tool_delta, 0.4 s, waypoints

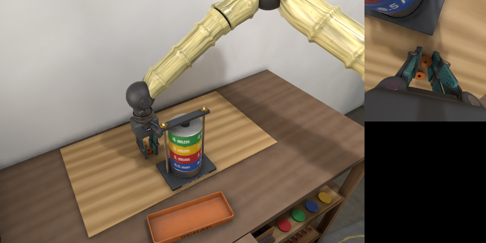R -138 701 663, 0 100 0, -87 0 -50, 24. Base. Camera 748, -2 65 76, 100 3 0

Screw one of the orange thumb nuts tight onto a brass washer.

R516498336500500462491 B500500500
